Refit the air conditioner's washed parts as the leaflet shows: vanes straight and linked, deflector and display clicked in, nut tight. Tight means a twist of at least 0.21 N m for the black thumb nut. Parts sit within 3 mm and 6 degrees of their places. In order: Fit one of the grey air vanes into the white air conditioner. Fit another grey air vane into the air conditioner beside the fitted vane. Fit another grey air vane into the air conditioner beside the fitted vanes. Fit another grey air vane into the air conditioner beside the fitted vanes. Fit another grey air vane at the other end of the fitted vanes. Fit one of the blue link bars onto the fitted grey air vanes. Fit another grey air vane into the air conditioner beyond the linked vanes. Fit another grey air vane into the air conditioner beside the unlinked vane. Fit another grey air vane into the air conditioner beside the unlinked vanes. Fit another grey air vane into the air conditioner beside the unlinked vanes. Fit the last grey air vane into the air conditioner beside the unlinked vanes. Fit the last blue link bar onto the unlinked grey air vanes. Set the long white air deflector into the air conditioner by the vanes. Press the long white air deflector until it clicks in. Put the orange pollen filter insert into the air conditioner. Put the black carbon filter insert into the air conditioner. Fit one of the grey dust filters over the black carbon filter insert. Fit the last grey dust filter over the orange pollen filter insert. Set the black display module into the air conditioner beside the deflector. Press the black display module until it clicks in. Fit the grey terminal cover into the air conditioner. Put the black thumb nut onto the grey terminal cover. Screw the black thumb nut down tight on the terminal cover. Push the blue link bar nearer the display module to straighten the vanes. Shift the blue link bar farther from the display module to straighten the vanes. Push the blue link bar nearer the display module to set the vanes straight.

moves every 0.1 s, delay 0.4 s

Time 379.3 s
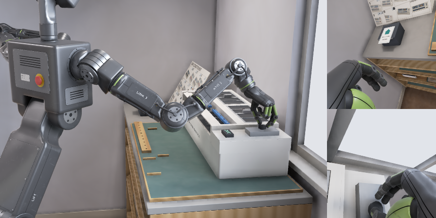C515 R590611607500600501593501463024t519532623i524571625m507571625r490540564l479539558e509600584 L402599743500600501440501420047t515484625i524422626m506422626r490460566l479461559e310545728

R498497500501457500500
R498498499501458500500
R499498499501461499500
R499498499501475499500
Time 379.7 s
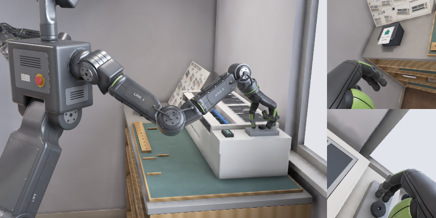C515 R591613607499600501597501522040t514518624i524572625m506573625r490540566l478539559e507600576 L403599742500600501440501420047t515484625i524422626m506422626r490460566l479461559e311545728

R499498499
hold
hold
R497499500t500505500i499495500m500494500
